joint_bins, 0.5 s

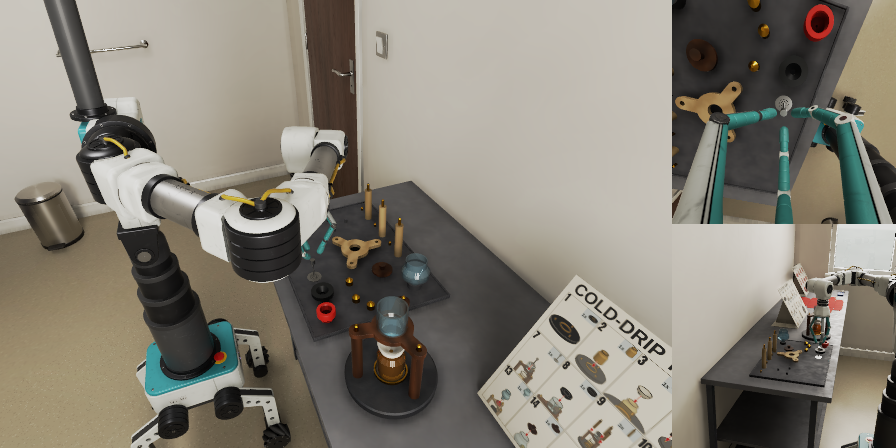R joints 95 60 -93 121 -92 88 75, 409 -196 862, 0 0 -100, -97 24 0, 26, tips 0 -20 200, 17 10 200, -17 10 199. Torso joints 288. Base. Camera 230 -982 1497, 25 78 -57, 94 -34 -5

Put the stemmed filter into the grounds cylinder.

120 127 124 127 119 121 128 37 128 128 128 128 128 128 128 128 128 128 128 128 128
